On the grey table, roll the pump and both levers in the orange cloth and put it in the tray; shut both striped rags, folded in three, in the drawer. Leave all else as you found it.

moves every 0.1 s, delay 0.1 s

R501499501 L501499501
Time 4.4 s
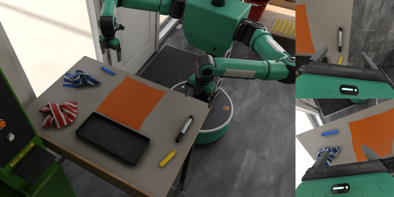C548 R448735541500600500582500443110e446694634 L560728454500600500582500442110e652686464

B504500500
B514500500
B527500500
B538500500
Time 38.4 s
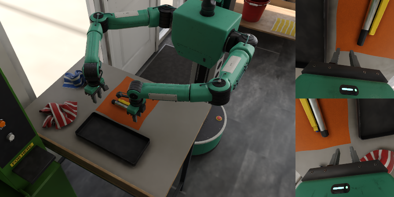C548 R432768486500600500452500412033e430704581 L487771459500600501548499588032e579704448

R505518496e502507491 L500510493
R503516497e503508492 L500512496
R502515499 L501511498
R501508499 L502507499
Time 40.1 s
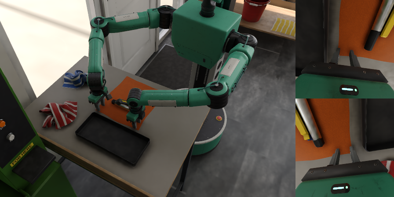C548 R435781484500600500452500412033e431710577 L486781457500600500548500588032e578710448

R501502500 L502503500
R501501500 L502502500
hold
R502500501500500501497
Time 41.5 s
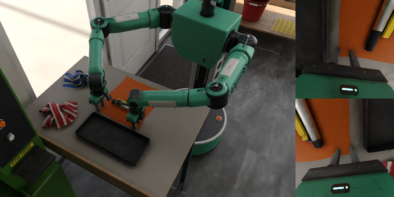C548 R435782484500600500452499412025e431710577 L486782457500600500548500588026e578710448

R502501504 L503501504
R502501504500500500494 L503501503500500500496
R503501504 L503501503e498498501
R503501503500500500496 L503501503500500500494
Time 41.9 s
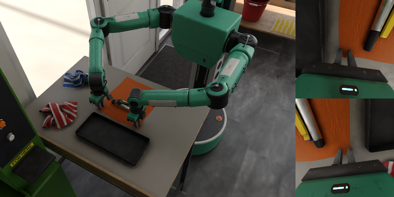C548 R435782485500600499452499412015e430710578 L487782458500600500548500588017e578710448

R503502504 L504501504
R503501505 L504501504
L503501503
hold
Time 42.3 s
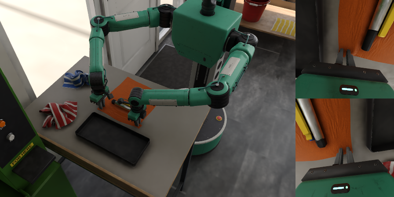C548 R436782487500600499452499412012e430709579 L488782459500600500548500588011e579709448

hold
R501501501501500501494 L502501500500500500494
R501501501501500501494 L502501501500500500494
R501501501500500500500 L502501501501500500495
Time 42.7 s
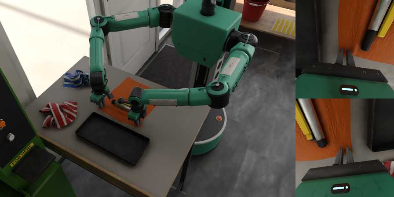C548 R436782487500600500452500412002e430709579 L488782459500600500548500588010e579709447

hold
hold
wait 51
R501496501 L501496500
R501490500 L501490500
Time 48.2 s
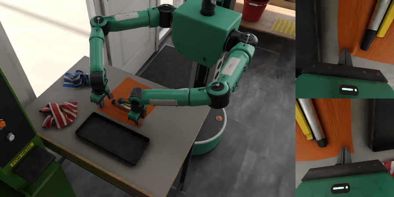C548 R436782487500600500452500412001e430709579 L488782460500600501548500588000e579709447

R502485499500500500495 L500486500
R503485500 L501486501
R502490500 L502491501
L501496500
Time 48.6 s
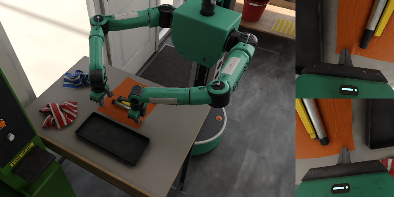C548 R436778487500600500452500412000e430707580 L488778460500600501548500588000e579707447

hold
L501499500
hold
hold
hold
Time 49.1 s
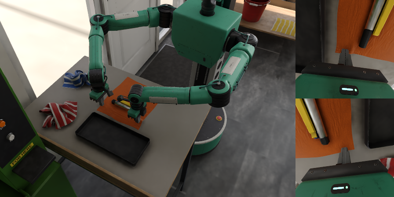C548 R436777487500600500452500412000e430707580 L488777460500600501548500588000e579706447

R501498500500495501510 L501498499499505500507
R501496499500491500500 L500496499499510500510
R501494498500487500500 L500495499500513500500
R500494498500484500504 L500494498500515500504
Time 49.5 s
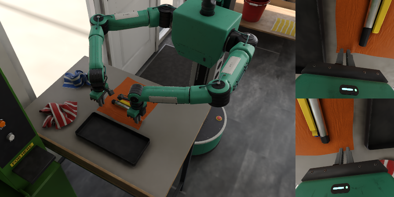C548 R436776486500600500462500407010e430707579 L487776459500600500558500581010e579706447

R500495498500483500500 L500495498500517500500
R501496498500483500505 L500496498500518500505
R501497499500483500500 L501498499500517500500
R501499499500483501505 L501499499500517501505
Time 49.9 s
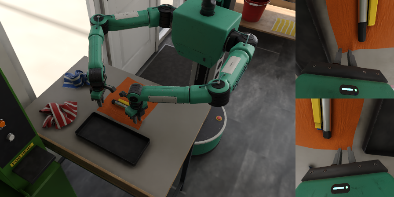C548 R436775485500600500487500401019e430707579 L487775458500600500577500564019e579706448

R501500498500483501500 L500499499500518501500
R502500498501482500505 L499500499500518500505
R502499498501481500500 L499500499500518500500
R502500498500481500504 L500500500500519500504
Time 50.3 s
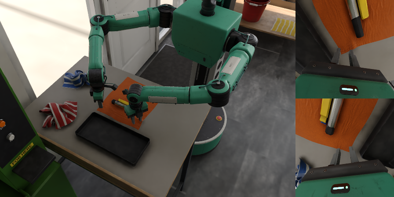C548 R436775484500600500515500401029e431707577 L486775458500600500591500541029e578707448

R502500498500482500500 L500500500500519500500
R502500498500482500505 L499501500500518500505
R502500497500481500500 L499501500500518500500
R503500497500481500504 L499500500500519500504
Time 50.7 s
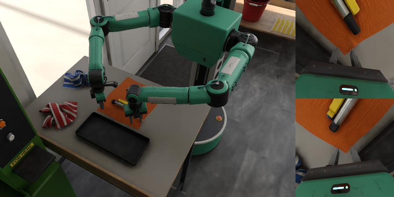C548 R437776483500600500541500409038e431708576 L485776457500600500599500514038e578707448

R503500498500482500500 L499500500500519501500
R503500498500482501505 L499501501500518501505
R503500498500482501500 L499501501500518500500
R503501497500482500503 L498501500500518500503
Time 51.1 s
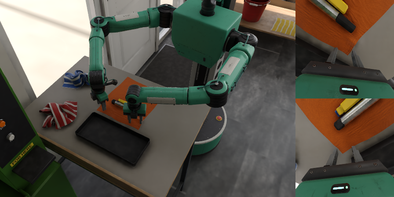C548 R437776482499600500565500424047e431708575 L484776457500600500599500486047e577708449

R502501498500483500500 L499501500500517500500
R502501498500483500503 L499501500500516500503
R503500498500485500500 L499500500500515500500
R503500498500487500500 L499500500500513501500
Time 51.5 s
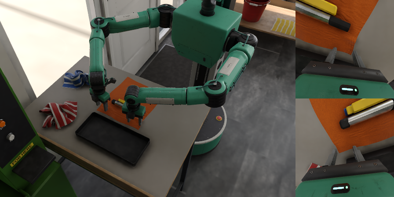C548 R438777481500600500581500442053e432709574 L483777457500600500593500463053e576709449

R502499499500490500500 L500500500500510501500
R502499500500492500500 L501499500500508500500
R501499500
R501499500500499500503 L501499501500501500503
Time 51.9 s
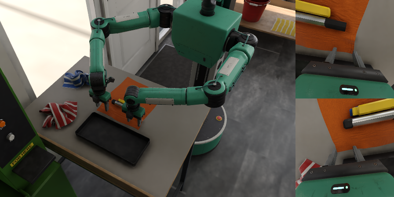C548 R438777481500600500588500452053e432709574 L483777457500600501588500452053e575709450

hold
hold
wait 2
L500501500
L499503501
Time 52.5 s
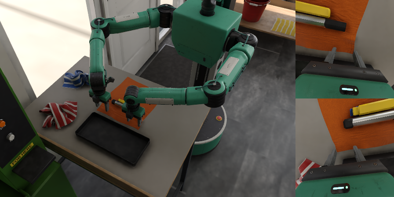C548 R438777481500600500588500452056e432709574 L483777457500600501588500452056e575710450

L499506501
L499507501
L499506501
L500505501
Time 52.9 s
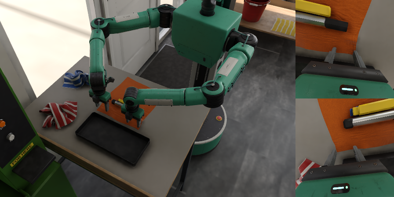C548 R438777481500600500588500452056e432709574 L482780458500600501588500452056e574711450

L501505501
L502504501
L501502501
L501501500500500500497
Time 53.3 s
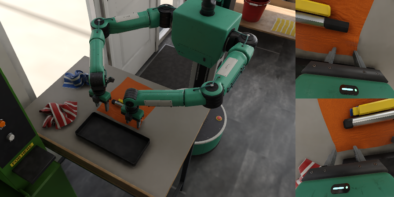C548 R438777481500600500588500452056e432709574 L481782458500600501588500452056e574712451

hold
hold
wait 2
L502501500500500501497
hold
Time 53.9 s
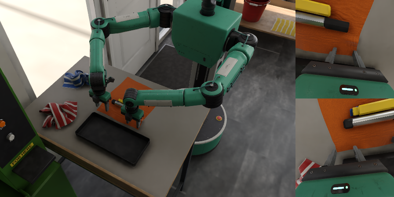C548 R438777481500600500588500452056e432709574 L481782458500600500588500452050e574712451

L502501500500500500500
hold
L501501501500500500497
hold
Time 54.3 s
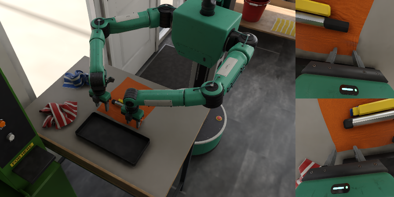C548 R438777481500600500588500452056e432709574 L482782458500600500588500452047e574712451

hold
hold
L502501500500500500496
hold
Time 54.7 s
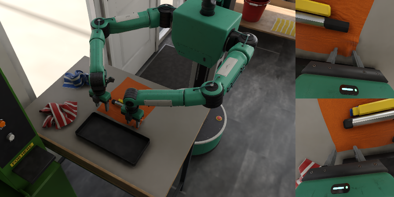C548 R438777481500600500588500452056e432709574 L481782458500600500588500452043e574712451

hold
hold
L502501500500500500497
hold
hold
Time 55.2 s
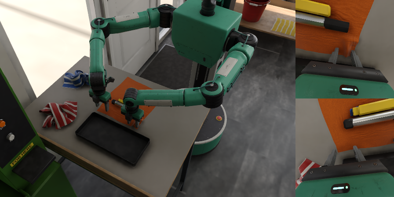C548 R438777481500600500588500452056e432709574 L482782458500600500588500452040e574712451

hold
L501501500500500500496
hold
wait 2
L502501500500500500496
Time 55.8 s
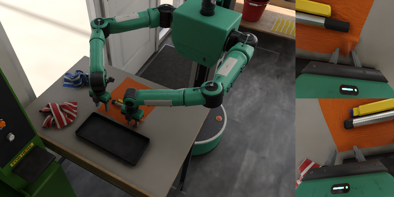C548 R438777481500600500588500452056e432709574 L481782458500600500588500452036e573712451

hold
hold
hold
L502501500500500500497
hold
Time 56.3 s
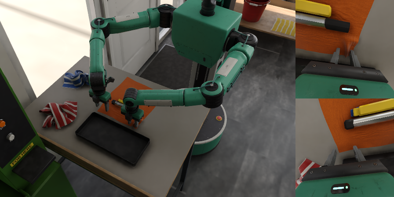C548 R438777481500600500588500452056e432709574 L481782458500600500588500452033e574712451

hold
hold
L502501500500500500495
hold
hold
